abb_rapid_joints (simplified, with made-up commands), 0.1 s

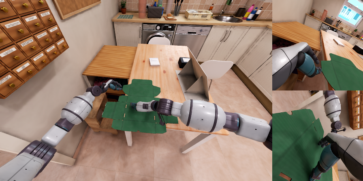R joints 76 46 -87 113 29 -31 -14, 633 -9 760, 58 4 -81, 0 100 6, 119, tips 19 -14 151, 30 130 154, 6 130 155. L joints 46 32 -25 80 66 -32 34, 837 201 749, 21 -78 -59, -97 -26 1, 5, tips 21 -40 153, 24 -76 155, 9 -54 93. Torso joints 467. Base. Head 4 48. Camera 201 6 1425, 67 5 -74, 7 -100 0
T_ROB_R: MoveAbsJ [76.4,45.8,-86.8,113.5,29.1,-30.7,-13.7], v10, fine, tool0;
T_ROB_R: g_MoveTo 119.0;
T_ROB_R: Set_thumb [18.8,-14.0,151.5];
T_ROB_R: Set_index [29.9,129.6,153.6];
T_ROB_R: Set_middle [5.7,130.0,154.7];
T_ROB_L: MoveAbsJ [45.9,32.1,-25.3,80.4,65.8,-31.6,33.8], v10, fine, tool0;
T_ROB_L: g_MoveTo 4.7;
T_ROB_L: Set_thumb [21.3,-40.1,153.3];
T_ROB_L: Set_index [23.9,-75.9,154.6];
T_ROB_L: Set_middle [8.9,-54.4,93.4];
Set_torso [467.0];
Set_base [0.0,0.0,0.0];
Set_head [4.1,47.9];

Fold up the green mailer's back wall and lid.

T_ROB_R: MoveAbsJ [76.2,45.9,-86.9,113.0,29.3,-29.5,-13.9], v20, fine, tool0;
T_ROB_R: Set_thumb [23.1,-14.0,152.5];
T_ROB_R: Set_index [29.9,129.7,153.9];
T_ROB_R: Set_middle [5.8,129.6,154.6];
T_ROB_L: MoveAbsJ [45.9,32.1,-25.2,80.4,65.6,-31.7,34.0], v10, fine, tool0;
T_ROB_L: Set_thumb [21.0,-39.9,153.2];
T_ROB_L: Set_index [23.6,-75.2,154.9];
T_ROB_L: Set_middle [8.9,-54.4,93.5];
Set_head [4.2,47.9];
